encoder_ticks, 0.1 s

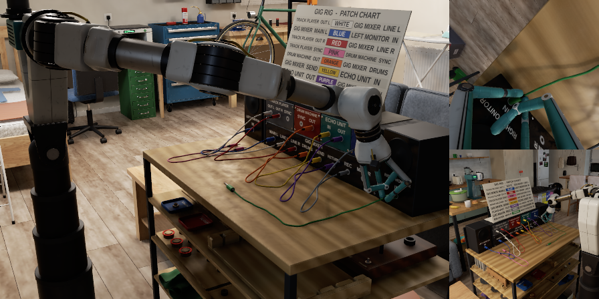R joints 83 55 -103 65 88 -52 -98, 715 -554 16, 33 -3 -94, -32 94 -14, 28, tips 0 -9 175, -38 -22 123, -6 6 173. Torso joints 416. Base. Camera -212 -1421 569, 45 84 -31, 88 -48 -2
2988,2674,881,2783,3048,1457,936,28,0,-9,175,-38,-22,123,-6,6,173,416,0,0,2048

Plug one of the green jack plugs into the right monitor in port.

2988,2677,881,2790,3046,1456,940,25,0,-8,175,-37,-22,123,-4,2,171,416,0,0,2048
